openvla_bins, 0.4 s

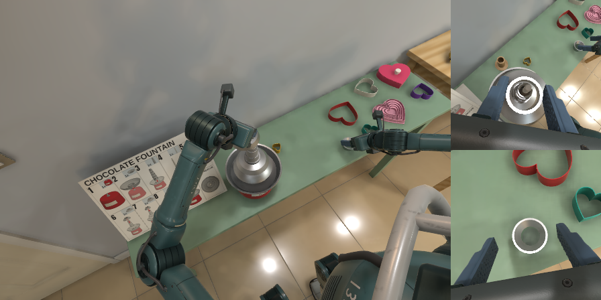R 494 -40 933, -5 -6 100, 96 -28 3, 80. L 50 -55 651, 42 -9 90, 85 40 -36, 46. Base. Camera 918, -13 -50 -86

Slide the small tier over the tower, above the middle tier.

128 128 128 128 128 128 184 146 140 166 128 131 132 84 128 128 128
